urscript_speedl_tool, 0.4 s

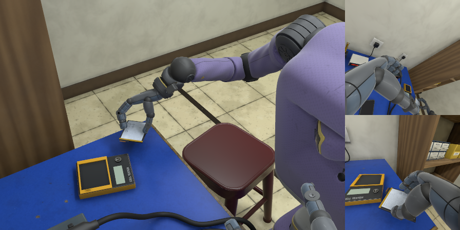R -102 718 793, -19 82 -54, -97 -6 25, 46, tips 17 10 105, 26 72 106, 7 72 106. L 121 390 276, -33 15 93, 88 -31 37, 83, tips 17 11 104, 26 -92 107, 7 -92 107. Camera 779, 0 65 76, 100 0 0

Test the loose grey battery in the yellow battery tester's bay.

speedl(in_tool([0.176, 0.086, 0.116, 0.38, 0.03, -0.53]), a=5) # right
rq_move(159) # right
set_thumb([0.000, 0.000, 0.000]) # right
set_index([0.000, 0.000, 0.000]) # right
set_middle([0.000, 0.000, 0.000]) # right
speedl(in_tool([0.000, 0.000, 0.000, 0.00, 0.00, 0.00]), a=5) # left
rq_move(0) # left
set_thumb([0.000, 0.000, 0.000]) # left
set_index([0.000, 0.000, 0.000]) # left
set_middle([0.000, 0.000, 0.000]) # left
